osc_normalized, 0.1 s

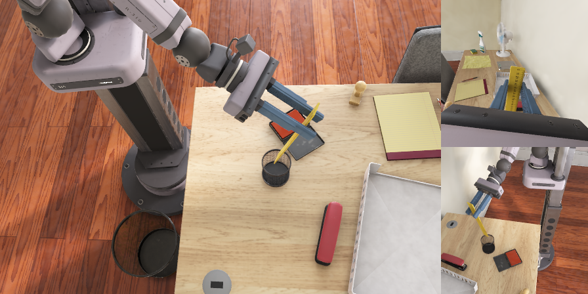R 370 558 349, 43 79 -44, 88 -48 1, 31. Camera 704 441 986, -43 -9 -90, 3 99 -11

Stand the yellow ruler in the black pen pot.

[0.001, 0.008, -0.025, -0.012, 0.007, 0.000, 0.62]
